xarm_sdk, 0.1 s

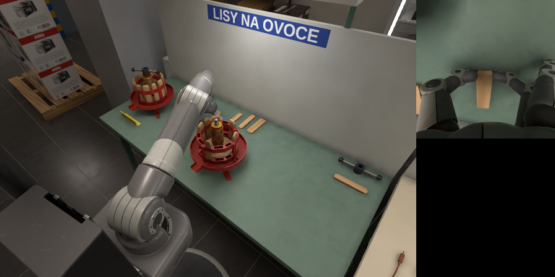R 767 226 13, 0 0 -100, -4 100 0, 28, tips 0 -28 158, 30 119 162, 0 23 160, -30 120 161. Base. Camera -101 -361 926, 59 41 -70, 51 -86 -7
arm.set_servo_cartesian([767.0, 225.8, 12.5, 179.9, 0.0, -177.8])
arm.set_gripper_position(157)
arm.move_thumb(0.0, -28.3, 157.8)
arm.move_index(30.3, 119.2, 161.9)
arm.move_middle(0.0, 23.2, 159.7)
arm.move_ring(-30.3, 120.0, 161.3)
base.move(0.0, 0.0, 0.0)

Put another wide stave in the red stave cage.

arm.set_servo_cartesian([757.2, 225.0, 12.4, 179.8, 0.0, -177.9])
arm.set_gripper_position(73)
arm.move_thumb(0.0, -26.1, 157.0)
arm.move_index(30.3, 117.1, 163.1)
arm.move_middle(0.0, 19.3, 158.4)
arm.move_ring(-30.3, 116.4, 164.4)
